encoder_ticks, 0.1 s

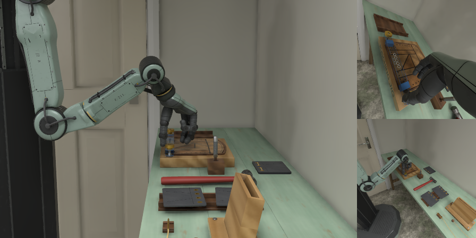R joints -43 -1 125 24 -96 -34, 314 349 901, -1 -1 -100, 8 100 -1, 64, tips 28 3 149, 31 86 150, 8 85 149, -13 48 79. Torso joints 664. Base. Camera 1331 -672 1210, -70 70 -16, 71 70 0
1558,2040,3468,2319,961,1663,64,28,3,149,31,86,150,8,85,149,-13,48,79,664,0,0,2048

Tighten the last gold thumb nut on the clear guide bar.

1601,2059,3444,2344,958,1624,36,21,32,148,31,86,150,8,85,149,-13,48,79,664,0,0,2048
